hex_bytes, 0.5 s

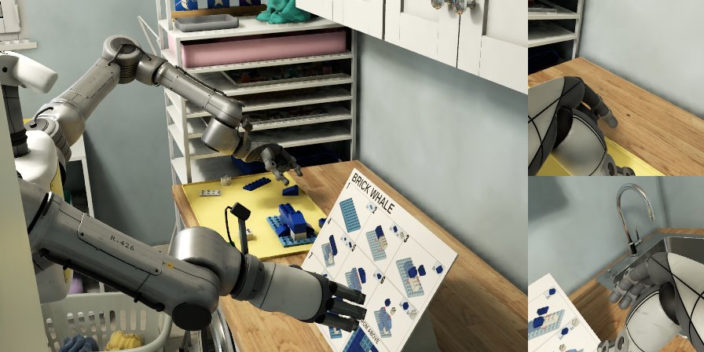R 90 551 902, 53 57 63, 76 0 -65, 49, tips 13 18 134, 25 83 135, 7 84 136, -11 84 131. L 51 694 1771, 64 65 -41, -50 -4 -86, 36, tips 13 -15 134, 16 -87 135, 7 -47 80, -11 -43 71. Base. Camera 796, -1 36 93, 100 4 0

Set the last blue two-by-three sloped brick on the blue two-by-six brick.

80080080080080080086680080080080080080080080080080080080058755C736B688EE5C7A80800800800800800800800800800800800800800800800
